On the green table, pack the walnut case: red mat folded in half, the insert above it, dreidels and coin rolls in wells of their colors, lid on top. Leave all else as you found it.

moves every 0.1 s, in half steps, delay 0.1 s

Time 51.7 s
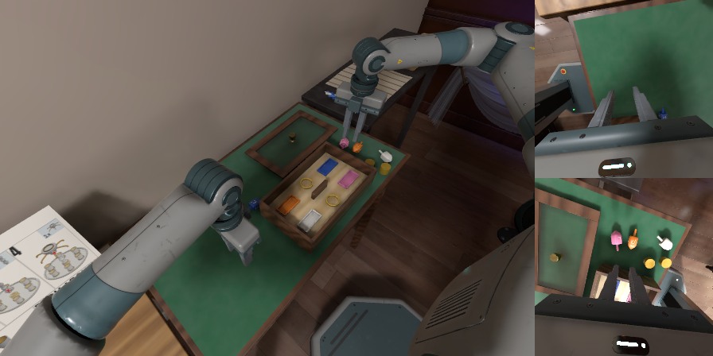C551 R555651410500600500582500443039e640587414 L470647313500600500429500570042e424585243

R501556589500474500500
R503558592500472500500
R503552579500476500500
R503534551
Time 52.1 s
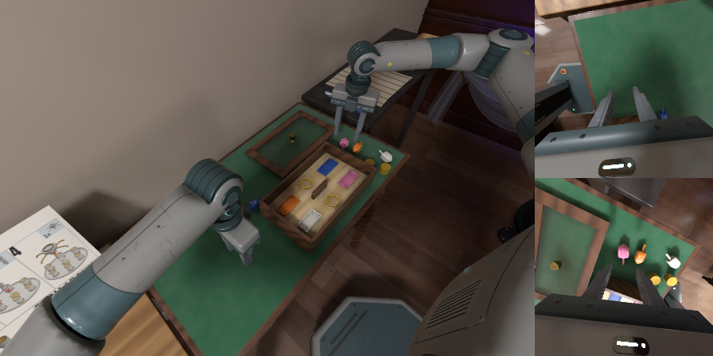C551 R555659422500600499588499453058e640591414 L470648313500600500429500570042e424585243

R503516526503492501500
hold
hold
hold
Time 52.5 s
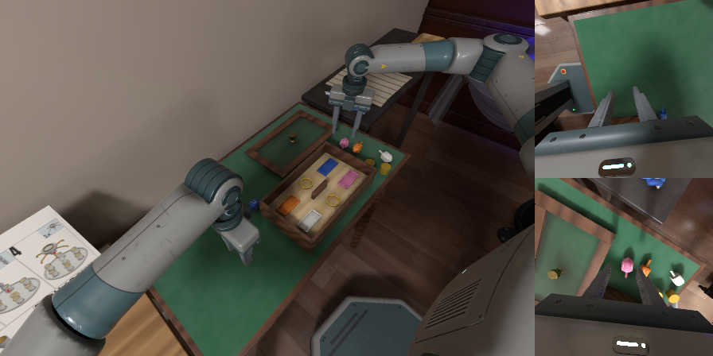C551 R556663429500600500591500459058e639593415 L470647313500600500429500570042e424585243

R499512498500496500500
R499526498500492500500
R498540497500490500500
R499548498
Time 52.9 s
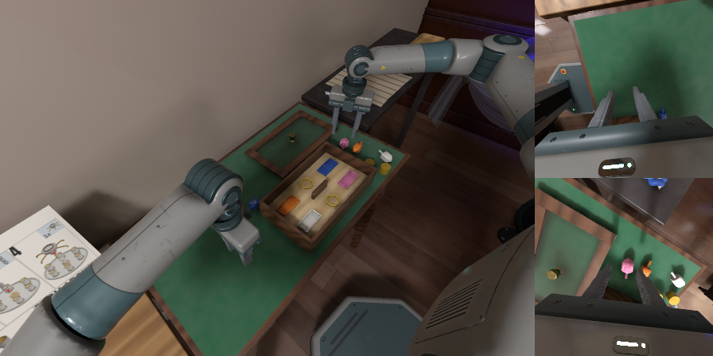C551 R555665429500600500592500461058e639594415 L470647313500600500429500570042e424585243

R501548497
R501542497
R501526497
hold
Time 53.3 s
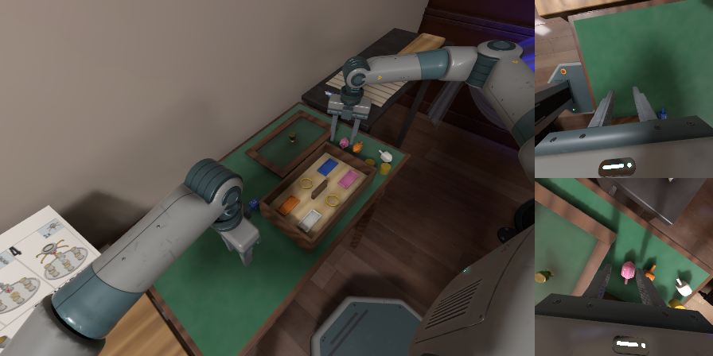C551 R555673429500600500593500464058e639598415 L470648313500600500429500570042e424585243

hold
hold
R500498500500498500500
hold
hold
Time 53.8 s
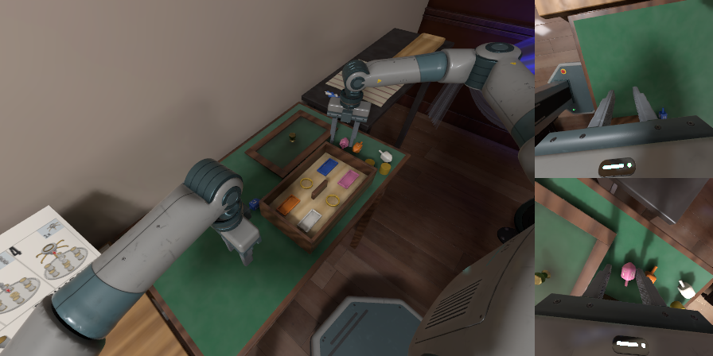C551 R555675428500600500593500464058e639599415 L470647313500600500429500570042e424585243

R501498497
R501498497501500502460
R501498497501500502460
R501498497500500500460
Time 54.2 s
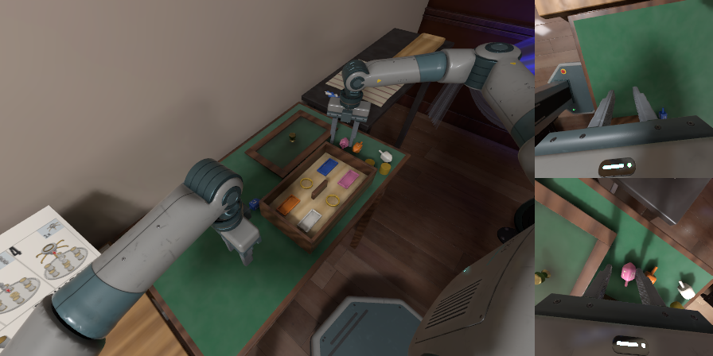C551 R555675429500600500594500465041e639599415 L470647313500600500429500570042e424585243

hold
hold
hold
R496496500500500500515
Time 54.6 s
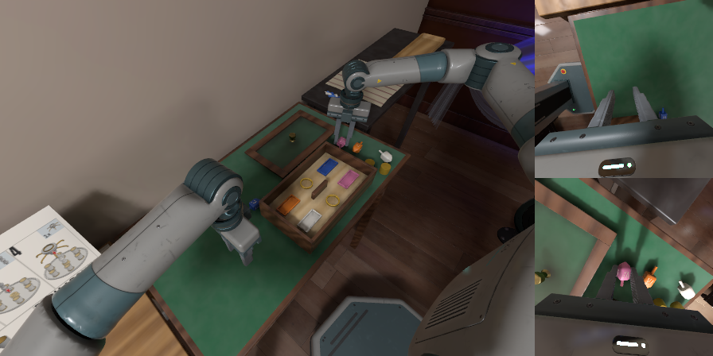C551 R555675428500600500594500465029e639599415 L470648313500600500429500570042e424585243

R494498501
R494498501
R496498500
hold
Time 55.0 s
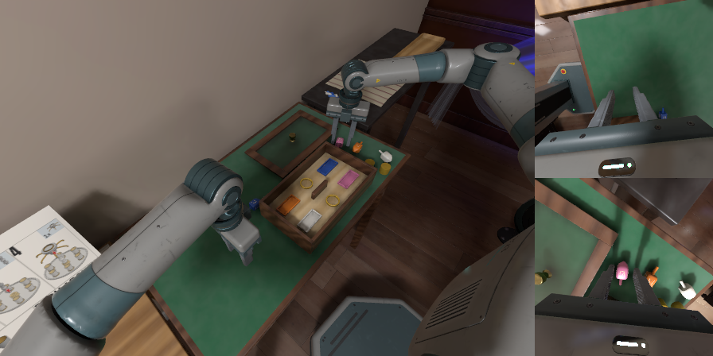C551 R554675429500600500594500465044e638599415 L470647313500600500429500570042e424585243

hold
hold
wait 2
R501498497501500502460
R501498497500500500460
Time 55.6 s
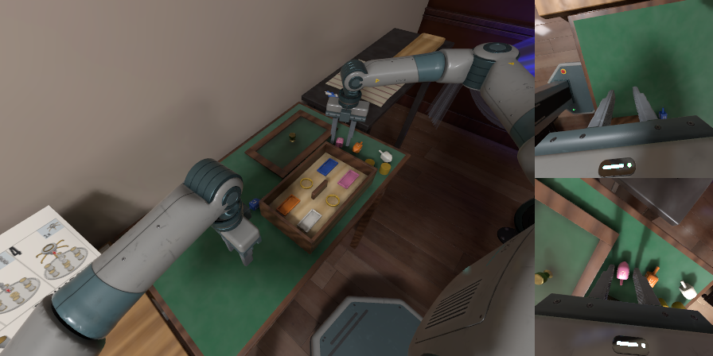C551 R554675429500600500594500465044e638599415 L470647313500600500429500570042e424585243

R502498499500500500472
hold
R501486497e494490501
R500466496e498480501
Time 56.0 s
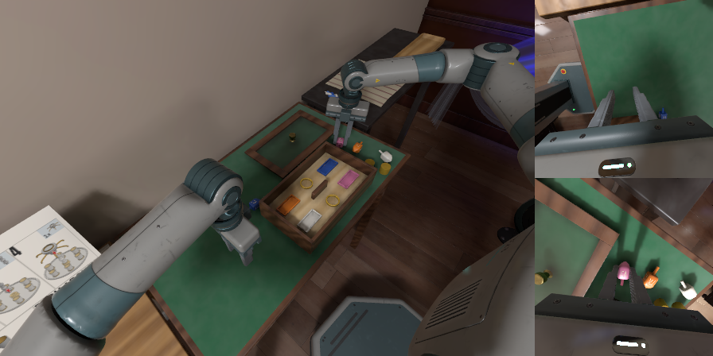C551 R554675429500600500594500465025e638599415 L470647313500600500429500570042e424585243

R499434487502502499500
R501406472500504500500
R497392449500510500500
R496396420500520500500
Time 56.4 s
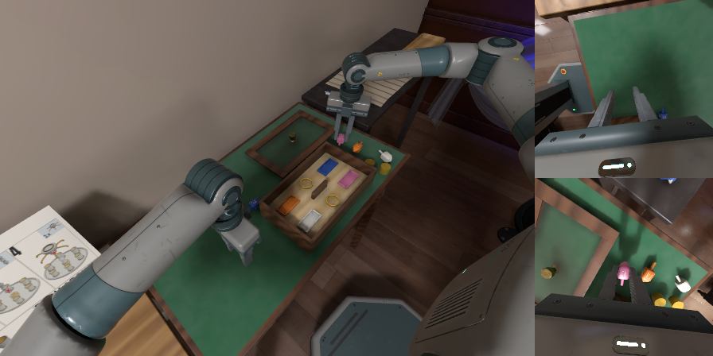C551 R554667427500600500593500464025e638595415 L470648313500600500429500570042e424585243

R495416395500532500500
R495442375499542498500
R492468362499546498500e479476503
R493492355497546499500e465484503
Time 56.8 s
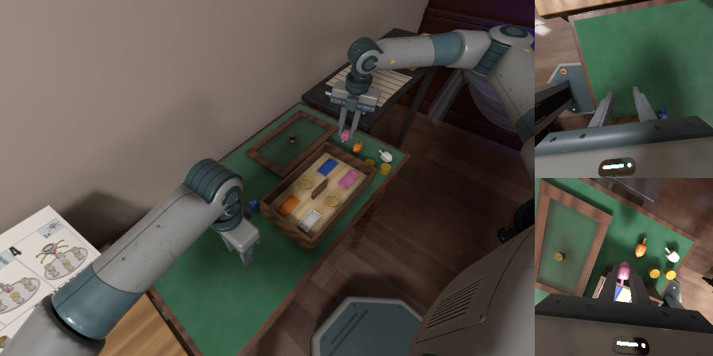C551 R553652413499600501587501451025e638588415 L470647313500600500429500570042e424585243

R494512357497538499500e459494504
R495532363497528499500e453506506
R496548386498518501500
R496558420
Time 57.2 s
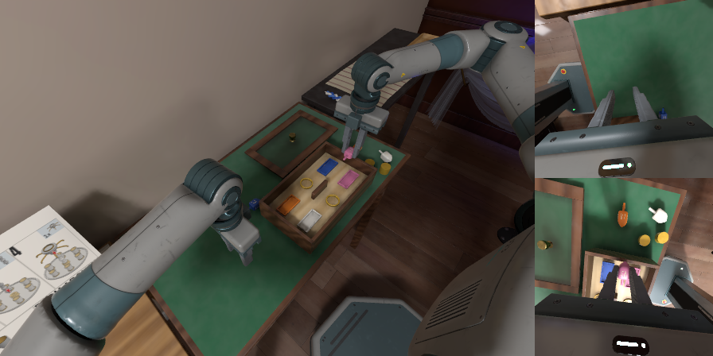C551 R552652391500600501574501433025e633586415 L470648313500600500429500570042e424585243

R497550454
hold
hold
R503502496
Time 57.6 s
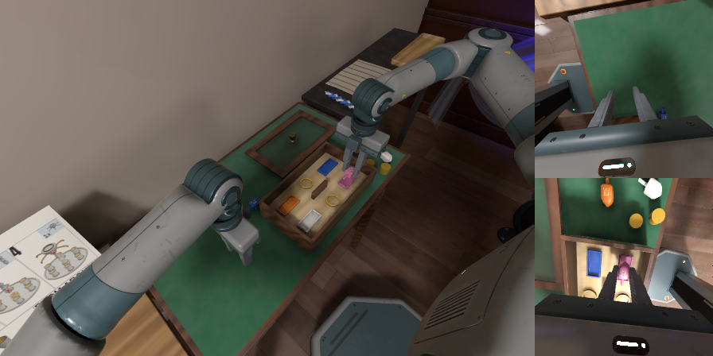C551 R551661381500600501571501430025e628590416 L470648313500600500429500570042e424585243

hold
hold
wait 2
R502508499
R502516499
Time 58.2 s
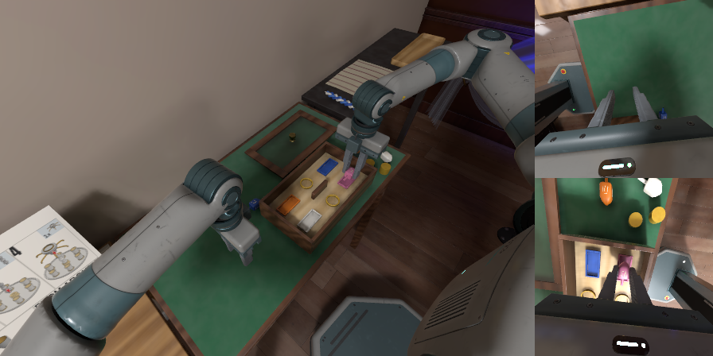C551 R551661381500600500571501430025e628591416 L470648313500600500429500570042e424585243

R502522499
R502524499
hold
hold
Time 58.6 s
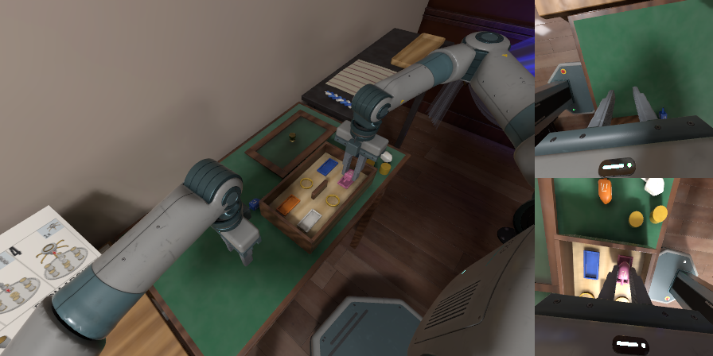C551 R551664381500600500571500430025e628592416 L470648313500600500429500570042e424585243

hold
hold
R502500499500500500517
hold
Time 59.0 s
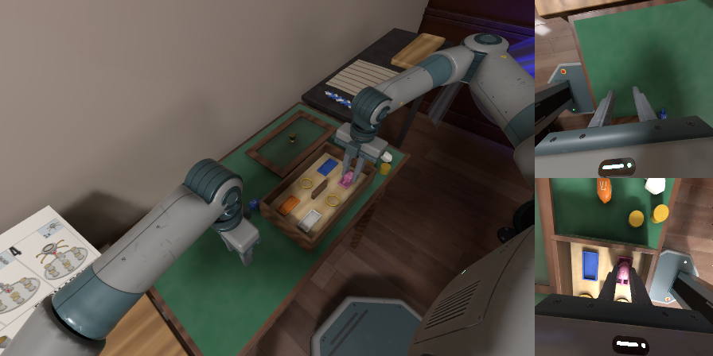C551 R551665381500600500571501430025e628593416 L470648313500600500429500570042e424585243

hold
hold
R501494497
R502476499
R506456503500502500500
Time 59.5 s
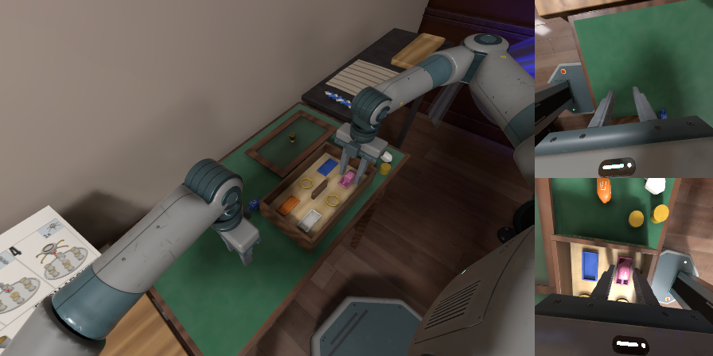C551 R551666381500600500571500430042e629593416 L470648313500600500429500570042e424585243

R519438514500512500500
R536432528500526500500
R553442542500546500500e568472490
R566458553499564498500e582482487
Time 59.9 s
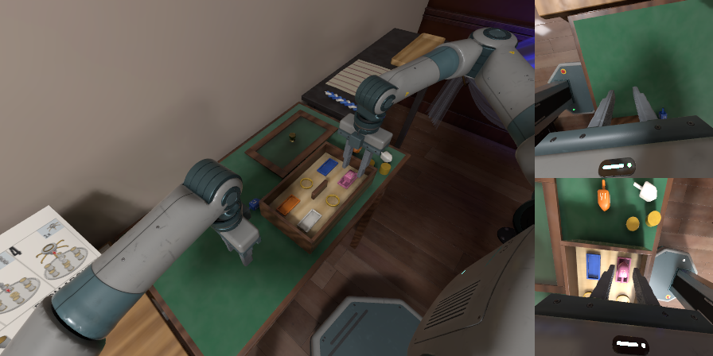C551 R554658383500600500567501426042e632589415 L470648313500600500429500570042e424585243

R572480560499576498500e589492483
R575500561499580498500e594502480
R571522557500578500500
R562540550500572500500
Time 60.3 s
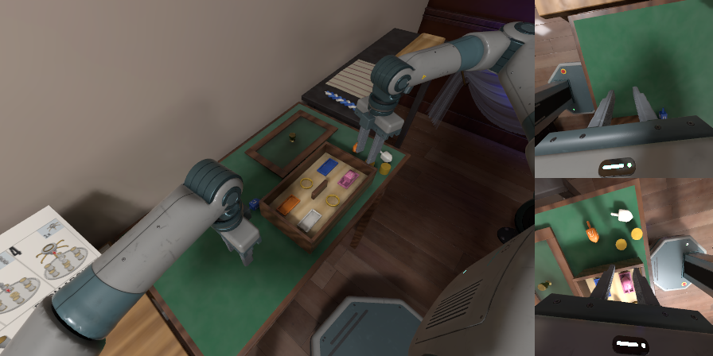C551 R564653392500600500535500406042e647587413 L470648313500600500429500570042e424585243

R544552535500552500500
R530556520500530500500
R514540508
R505522502502504499500
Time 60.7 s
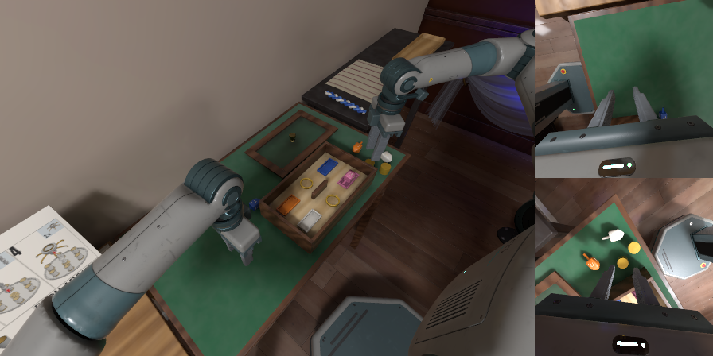C551 R573660399500600499503499400042e657591410 L470647313500600500429500570042e424585242

R502506499
hold
hold
R499512498
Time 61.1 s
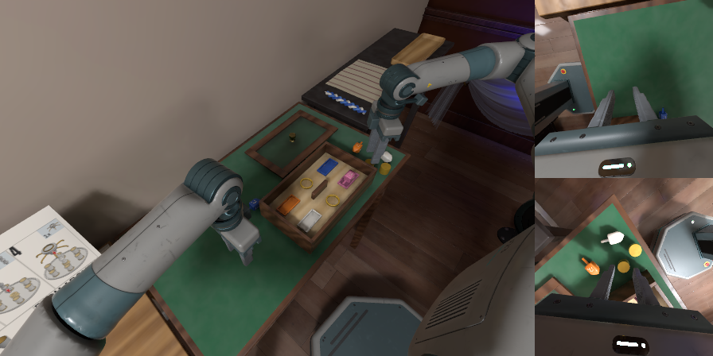C551 R573663399500600500501500400042e657592410 L470647313500600500429500570042e424585243

R499526498
R499540498
R501548497
R499546498501500502500
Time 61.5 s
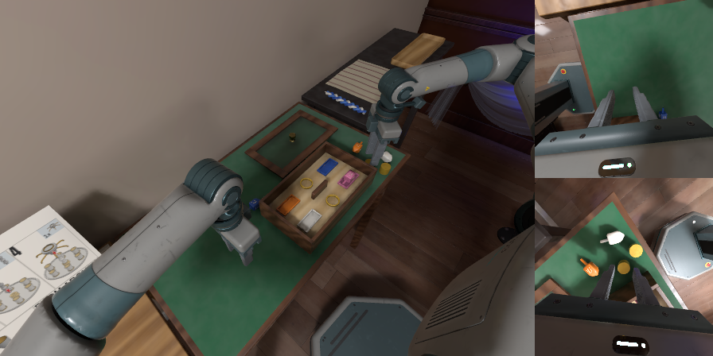C551 R573667399501600500501500400042e657594410 L470647313500600500429500570042e424585243

R501542497
R502526499
hold
hold
